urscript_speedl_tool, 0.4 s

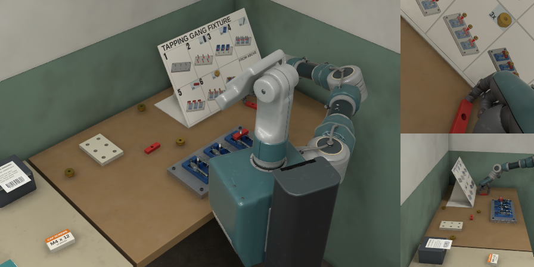R 189 1144 1610, -2 100 1, -82 -2 57, 32, tips 15 14 124, 16 79 126, 6 43 68, -10 40 60, -21 39 54. Base. Camera 1159, 0 62 78, 100 0 0

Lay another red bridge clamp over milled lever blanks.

speedl(in_tool([0.086, -0.015, -0.103, 0.00, 0.00, -0.38]), a=5)
rq_move(207)
set_thumb([0.000, 0.000, 0.000])
set_index([-0.001, -0.003, -0.002])
set_middle([0.000, 0.003, -0.009])
set_ring([0.000, 0.002, -0.004])
set_little([-0.003, 0.003, -0.005])
set_base([0.000, 0.000, 0.000])
